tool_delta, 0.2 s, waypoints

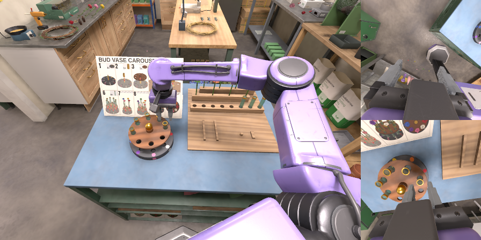R -62 479 426, -1 100 -1, 100 1 -4, 34. L -543 193 49, 0 100 0, 92 0 38, 94. Base. Head -23 50. Camera 635, 0 76 65, 100 0 0

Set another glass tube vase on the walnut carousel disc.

R516534444500500500500 L500500500 B500500500
